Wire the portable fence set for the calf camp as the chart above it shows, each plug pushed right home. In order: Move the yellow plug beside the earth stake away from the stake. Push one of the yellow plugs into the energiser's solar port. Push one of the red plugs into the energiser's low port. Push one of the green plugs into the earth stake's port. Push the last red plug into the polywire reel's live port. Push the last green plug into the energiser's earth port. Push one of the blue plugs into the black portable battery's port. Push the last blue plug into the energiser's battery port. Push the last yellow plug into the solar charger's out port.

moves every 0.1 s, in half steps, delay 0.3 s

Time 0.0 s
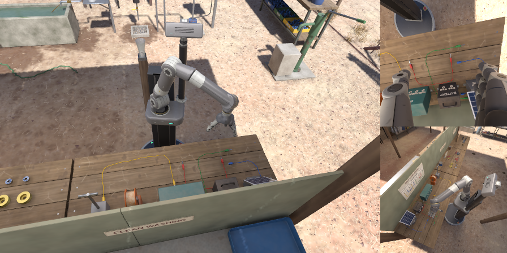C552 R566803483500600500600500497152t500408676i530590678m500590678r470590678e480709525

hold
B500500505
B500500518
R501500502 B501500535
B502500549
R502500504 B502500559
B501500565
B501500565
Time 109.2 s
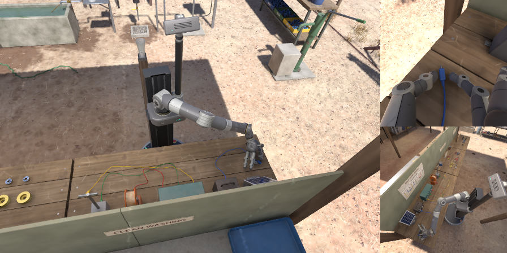C552 R651881472544572446424498435023t500476675i530624657m500522678r470625657e537783488

Rt500504500m500496500
Rt500504500m500496500
Rt500505500m500496500
Rt500501500m500499500
R496502497t500514494i500498502m500480491r500497503
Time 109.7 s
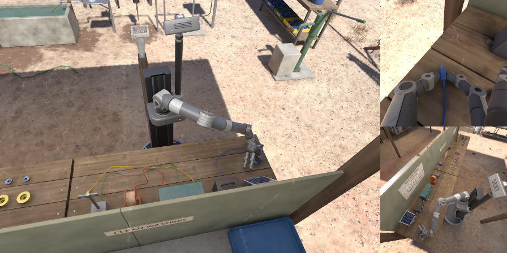C552 R651882472545572446424498435014t500479676i530624657m500517678r470625657e537784489

R494482497t500525488i500494505m500463479r500493506
R486458494t500532482i500491508m500455470r500493506e483468489
R457434487498502501500t500528485i500491507m500460475r500492506e462444475
R429426477498504501500t500523489i500492506m500466481r500492506e444424467
R410426471501506502500t500518493i500492506m500473487r500492506e430414467
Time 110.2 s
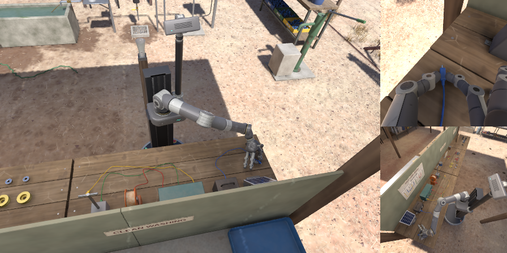C552 R650880472544572446424498435008t500482675i530621660m500513677r470621661e536782488

R400428470501508502500t500519492i500492505m500471486r500492505e424412473
R393438469501510502500t500522490i500492505m500467482r500492505e422416481
R388450469501514502500t500526487i500496503m500463478r500492505e424420489
R382464470501516502500t500529485i500495503m500459474r500492505e427428496
R378474472500518500500t500531483i500496502m500455470e428434502
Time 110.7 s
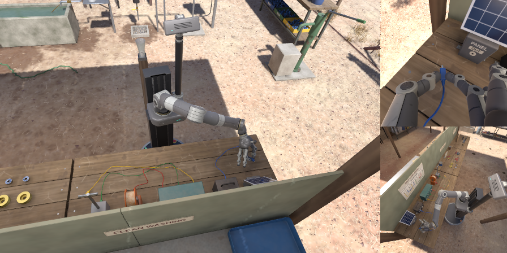C552 R628860465542572444421498438008t500482675i530608670m500514677r470609669e520762480

R374484472501522502500i500499500r500497502e433442506
R374492472501522502500i500499500r500499500e437448509
R375498474499522503500i500497501e442454511
R373500475499524503500e447458515
R373500475501524502500i500495502r500498501e444458519
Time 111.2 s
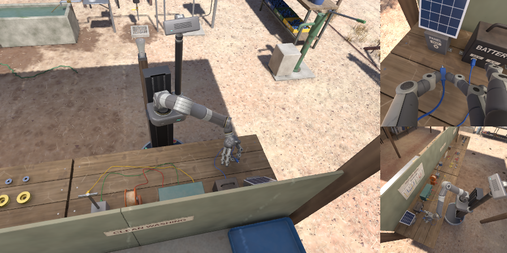C552 R595852457532572438412498452008t500483675i530603673m500513677r470600675e500743479

R374502472501524502500i500495502r500497501e444462519
R375504469501522502500e446468518
R376508467501520502500e446472518
R379514460499520503500t500528486i500498501m500458474r500497501e446482509
R382520454498518501500t500525488i500498501m500462478r500497501e445492500
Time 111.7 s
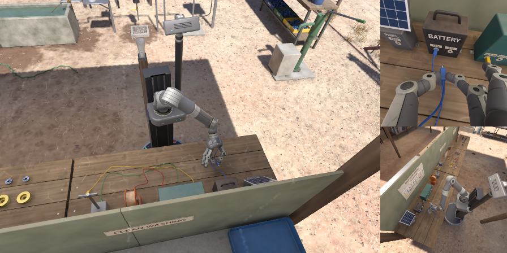C552 R560852450519572433404498471008t500483675i530596675m500513677r470597675e483731483

R389528449500514500500t500520491i500497501m500469484r500496502e444502489
R392534442501512502500t500515494i500497501m500477489r500497501e441512479
R400540436501510502500t500514495i500499500m500478490r500499501e439524471
R410544434500508500500i500501500e442532468
R436542439r500502499e454536465
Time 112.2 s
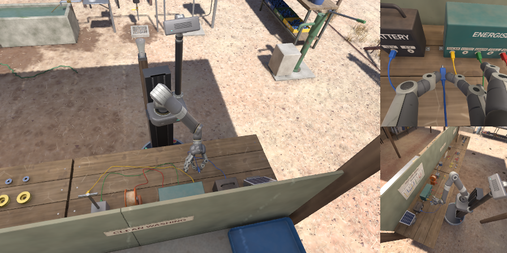C552 R527858438508572431401498486008t500482675i530593677m500514677r470593677e467727484

R462538450498504501500t500518492i500502499m500474487e470536466
R485532460t500521490m500469483
R502526470t500524488m500465480
R505514484t500519492i500498501m500472486r500498501
Rt500514494i500498501m500478490
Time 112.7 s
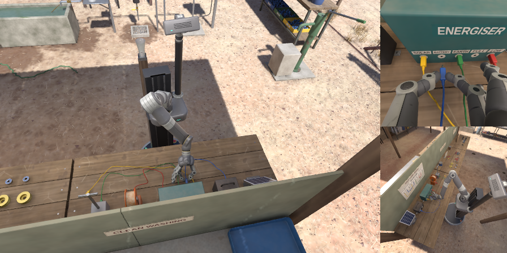C552 R509869422504572431400497492009t500482675i530594677m500514677r470594677e453736475

Ri500499501r500499500
Ri500501500r500501500
R501500497500498500500
R503498485500496500500
R506498477502494499500
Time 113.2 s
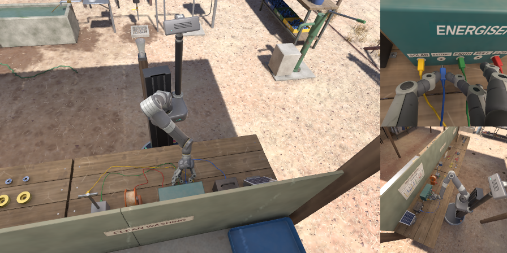C552 R510872418504572430400497492009t500482675i530593677m500514677r470592677e453740472

R505498479
R502500483500498500500
R503500485500500500500
R505500484500504500500
R504500482500506500500t500516493i500501499m500476488r500501499
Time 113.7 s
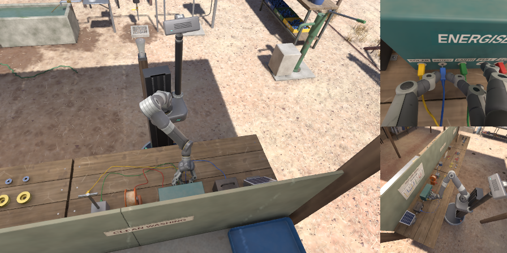C552 R511872414506572431401498489009t500482675i530594677m500514677r470594677e452740472

R505502479500506500500t500519492m500471485
R506504477498508501500t500522490m500467482
R504504478498506501500t500525488m500462478
R504502478497504499500t500528486m500458474
R503500480t500530484m500454470
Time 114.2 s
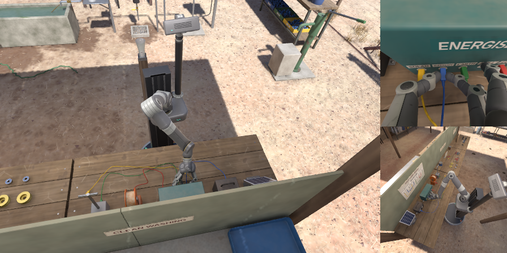C552 R512872411503573432400498493008t500482675i530594676m500514677r470594676e454740471

R500500491
R497498499e493500499
R498498501
hold
hold
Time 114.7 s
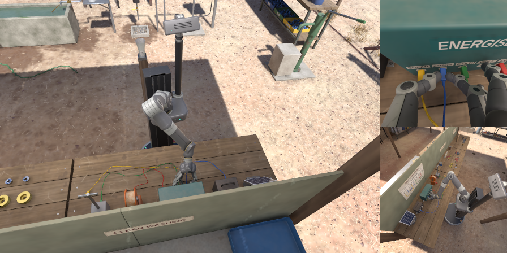C552 R512872411502572431400498495008t500483674i530595676m500514677r470595676e456741471

Rt500522490m500466482
Rt500506498m500489496
Rt500499500m500501500
Rt500498500m500502500
Rt500497500m500502500
hold
Rt500499499
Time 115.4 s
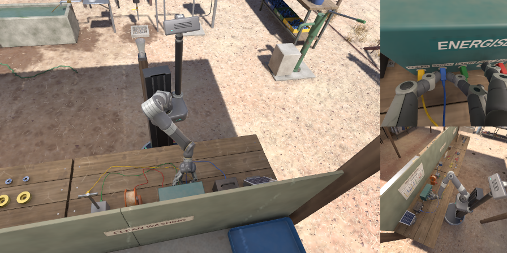C552 R512872412502572431400498495011t500481675i530595676m500516678r470595676e455741471

hold
R497496504
R497482515
R490466524t500496501i500505498m500506500r500505497
R468456521t500495501i500517491m500507500r500517491
R442454515500502500500i500520489r500520488
R412458502500504500500t500497501i500519488r500517490e451452560
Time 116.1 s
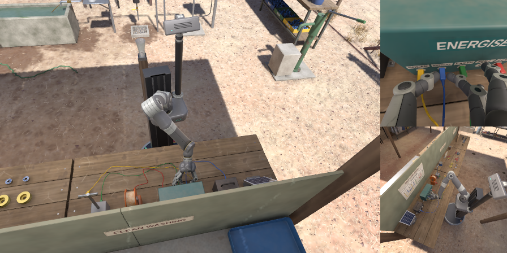C552 R511870413502572431400498495015t500479674i530595676m500517678r470595676e455739472

R393464491501506502500t500498501i500514489r500513491e440456562
R383468490503508501500i500510492r500510493
R382472488500508500500r500507494
R381478489500510500500i500504497
R381484489500512500500r500502498e459482547
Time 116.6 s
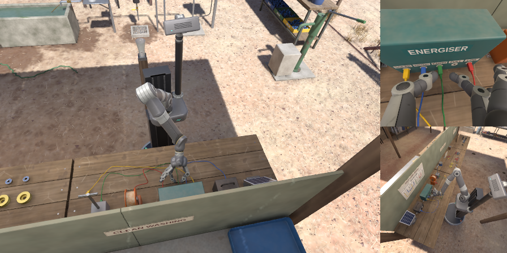C552 R493858415499572431400497498026t500474675i530618663m500524678r470617663e445726487

R381488489500514500500e460490540
R378492488500516500500r500501499e463496533
R380496487500518500500e464500526
R380498487500518500500
R381500489501518502500
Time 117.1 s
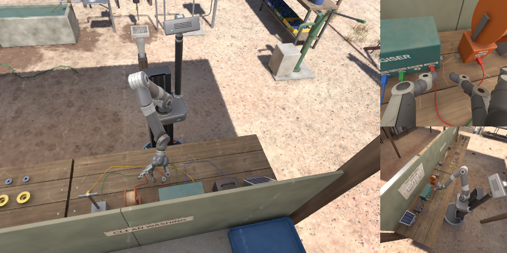C552 R459853412493572431400498508027t500474676i530625657m500524678r470624657e433719502

R379500490499518503500
R381500489498516501500
R380500487500518500500
R378502488500518500500e467514506
R381504489500516500500e463518504
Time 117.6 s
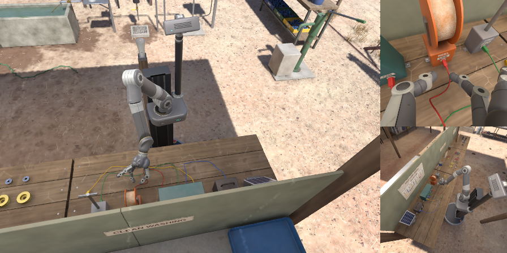C552 R425852409481572433403497525027t500474676i530625657m500524678r470625657e424720508

R381508489500516500500e462522497
R382514488499516503500e462528493
R382524491499514503500
R383530490500512500500
R385538489500510500500
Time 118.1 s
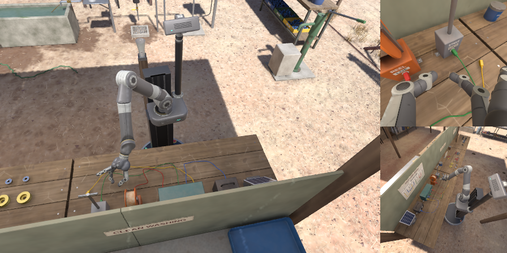C552 R392853406472573437408498539027t500474676i530625657m500524678r470625657e414725509

R392546490500508500500
R398550491498506501500
R408546493499504503500
R429534495499504503500
R459520495
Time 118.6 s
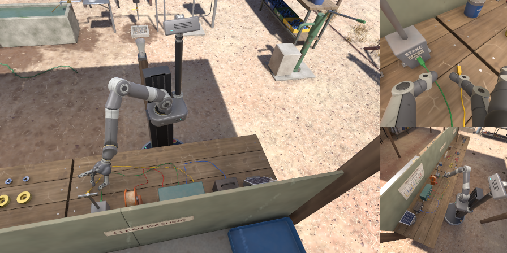C552 R359863403465573441413498549027t500474676i530625657m500524678r470625657e401737505

R483510498500502500500
hold
hold
hold
hold
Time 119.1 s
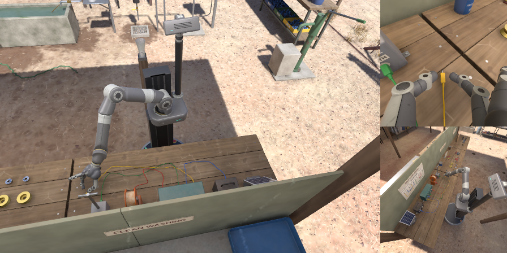C552 R342871402463572442414497551027t500474676i530625657m500524678r470625657e393748503

R500502500
R499522503498504501500
R498540505498508501500
R497542504500508500500
R500532500t500504500m500496500
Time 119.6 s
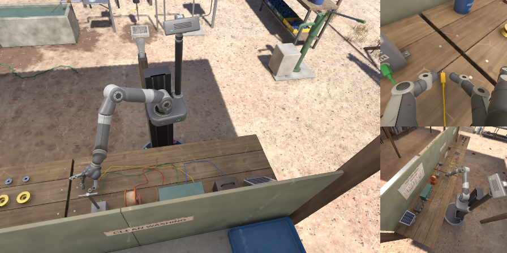C552 R342872401462572442414497552027t500474676i530625657m500524678r470625657e393748503

R503526501t500505500
R499522503m500496500
R498514501t500505500m500496500
R502506499t500505500m500496500
Rm500496500
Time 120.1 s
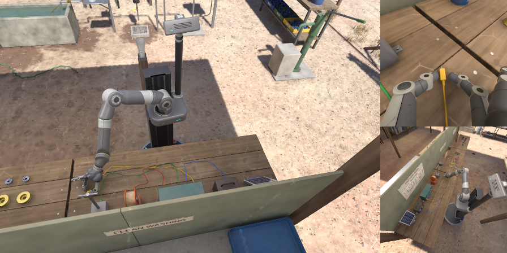C552 R342882402460572443417497555021t500477676i530625657m500521678r470625657e389755501

Rt500505500m500495500
R499506503500502500500t500505500m500495500
Rt500509497i500499501m500487495r500498502
Rt500520490i500496504m500470484r500494505
R496506502t500531482i500492507m500455470r500493506
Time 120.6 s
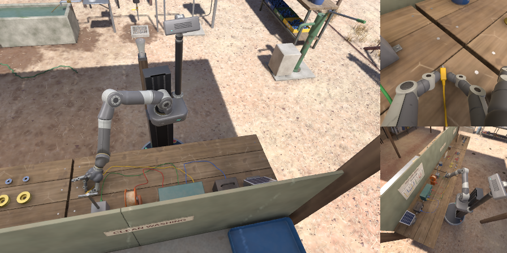C552 R343882402460572443417498555013t500481676i530625657m500516678r470625657e388756501

Rt500531482i500491507r500492506
Rt500531483i500492507m500455471r500492506
Ri500492506r500492506
R502504499i500492505r500492506
Ri500492505
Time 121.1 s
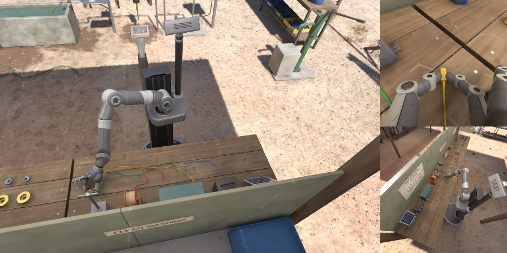C552 R342882402459572443417497556008t500484675i530616664m500515677r470620661e388756501

R502496499i500494504r500492506
R504478500i500493504
R519454501499498498500t500530484r500492505
R545434503t500527486m500459475r500492505
R573424504499498498500t500522490i500494503m500466481r500492505
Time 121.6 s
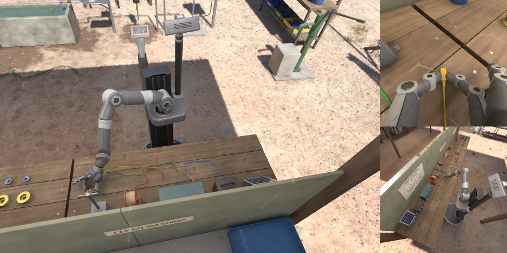C552 R342881402459572444417497556008t500484675i530606671m500515677r470614665e389755500

R589422505499496498500t500517493i500493503m500473487r500492505
R596420505500496500500t500520491i500495502m500469484r500492505e569420515
R599418506t500524489i500497501m500464480r500492504e581422516
R600418505502496499500t500527486i500498501m500460476e593424516
R600420505502496499500t500530484i500499500m500456472r500497501
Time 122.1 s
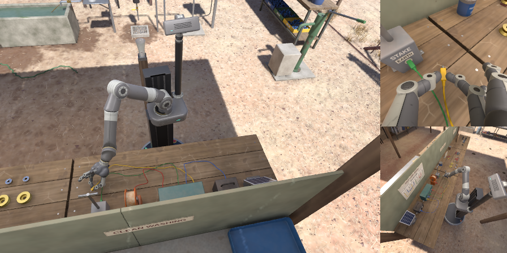C552 R359863403461572442416498554008t500483675i530596676m500515677r470602673e400739503

R600420505500496500500t500531483m500455470r500497501
R604424508500496500500
R606432511502494499500r500499500
R611440513502494499500
R617450515500492500500
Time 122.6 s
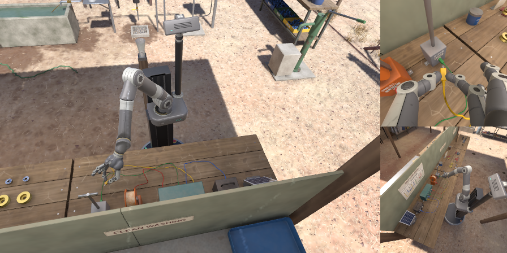C552 R386840405463571441414498551008t500483675i530594677m500514677r470595676e425719509

R620460517500490500500
R621472519502490499500
R622484521502490499500
R623492523500488500500
R624498524500488500500t500529484m500456472
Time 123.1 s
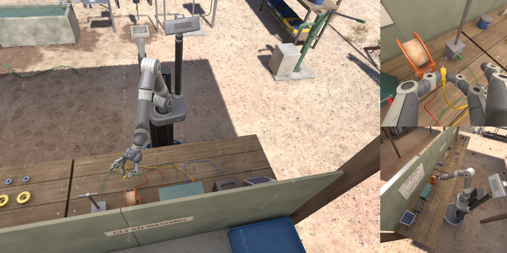C552 R418826409467571438411498545008t500483675i530594676m500514677r470594676e449708520

R623500527502488499500t500529485
R624500524502486499500t500526487m500460477r500499500
R624500524500486500500m500460476
R622502525500488500500t500524489i500499501m500464480r500499501
R622502525502488499500t500518492i500497501m500471485r500498501
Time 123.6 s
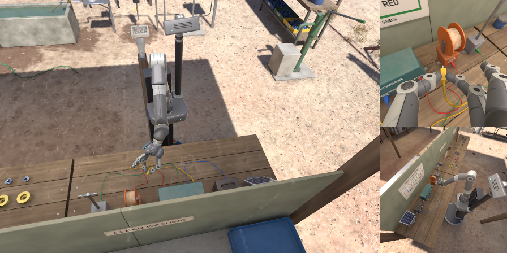C552 R453825416474572435406497535008t500483675i530594676m500514677r470594676e459705529

R622502525502488499500t500514495i500498501m500478490r500499501
R622500525500488500500t500515494i500499500m500476489e508504482
R621500523500486500500t500514494i500502499m500478490r500501500
R621500523501486497500t500516493m500476489r500502499
R622500525501488497500t500517493m500475488
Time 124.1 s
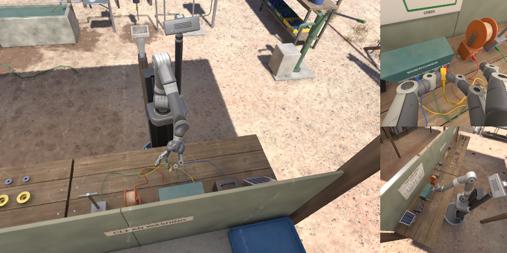C552 R487825423481572433403497524009t500483675i530592677m500515677r470592677e465705530

R622500525500488500500t500515494m500478490
R624502524500486500500
R623502523500486500500i500501500
R622504525499488498500e535524443
R622510525499488498500
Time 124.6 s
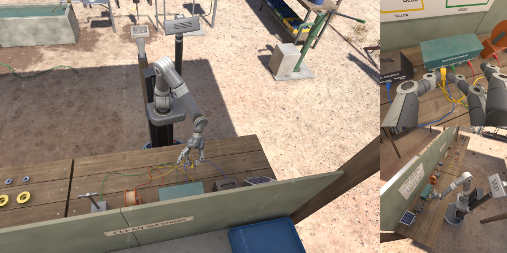C552 R521825430489572431401497512009t500483675i530593677m500515677r470594676e469707521

R621520522500490500500
R619528523502490499500m500477489
R618538521501490497500m500478490
R613544521499492498500t500518492m500474487e577560450
R610554518499494498500t500521490m500469483e582568454
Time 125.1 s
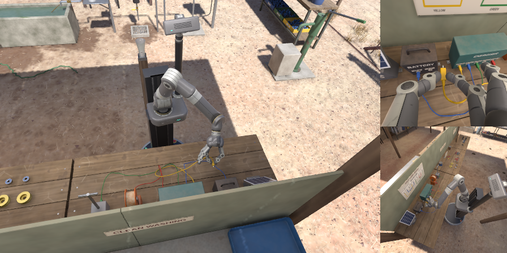C552 R556828437496572431400496502009t500483675i530595676m500515677r470594676e481715505

R609560517499494498500t500524488m500464480e586572465
R604564517499494498500t500527486m500460476e587576476
R602568518499494498500t500530484m500456472e585580484
R602570516t500531483m500455470e584584491
R602570513499496498500e581588500
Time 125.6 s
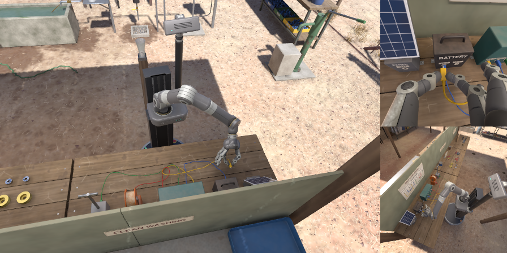C552 R587842442501572431400497496008t500483675i530594676m500514677r470594676e504733492

R602568513499494498500e576592507
R591564508e565588511
R565554495
R539544479
R519532472
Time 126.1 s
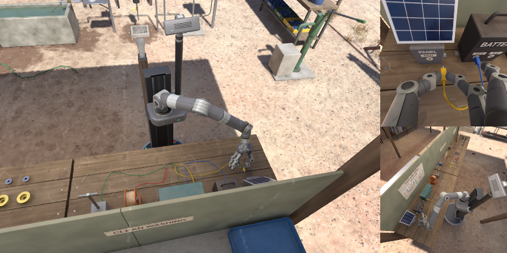C552 R616862447502572431400496492008t500484675i530594676m500514677r470594676e528758491

R508520473499496498500
R500508484t500529485m500456472
Rt500524488i500497501m500462478r500497501
Rt500519491i500494502m500469484r500493503
Rt500514494m500477489r500494502
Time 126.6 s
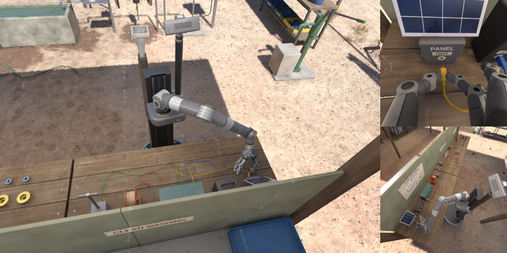C552 R624872442503572430400496491008t500484675i530594676m500514677r470594676e536773492

Rt500514495i500499501m500478490r500499501
Ri500502499r500503499
R503498489501498497500
R507498476501496497500t500515494i500503499r500503499
R507500471502496499500
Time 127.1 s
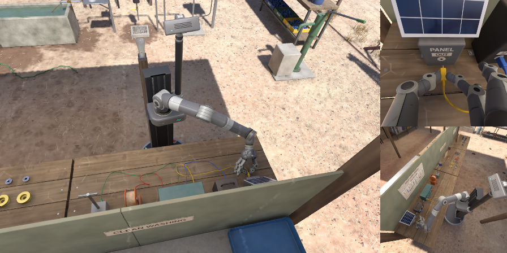C552 R624872442504572430400497491009t500483675i530590678m500515677r470590678e536772491

R506500477
R504500482
R503500480t500516493i500501499m500476489r500501499
R504502473t500519491m500471485
R504504469t500523489m500467482
